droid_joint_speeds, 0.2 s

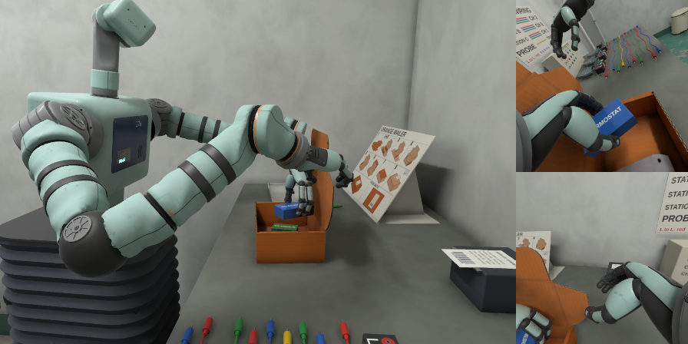R joints 47 49 -12 102 86 -77 81, 592 -185 215, 11 73 -68, 99 -12 3, 35, tips 13 15 104, 17 63 105, 3 63 105. L joints 76 30 -54 83 101 -74 28, 529 -51 112, -18 -11 -98, -54 84 0, 40, tips 13 -13 104, 18 -66 105, 3 -66 105. Torso joints 237. Base. Camera 537 -853 368, -11 97 -20, 99 12 0

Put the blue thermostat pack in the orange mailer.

[0.00, 0.00, 0.00, 0.00, 0.00, 0.00, -0.01, 0.55, 0.000, 0.000, 0.000, 0.000, 0.000, 0.000, 0.000, 0.000, 0.000, -0.27, -0.18, -0.10, -0.17, -0.35, 0.28, -0.21, 0.68, 0.000, 0.000, 0.000, 0.000, 0.000, 0.000, 0.000, 0.000, 0.000, 0.000, 0.000, 0.000, 0.00]
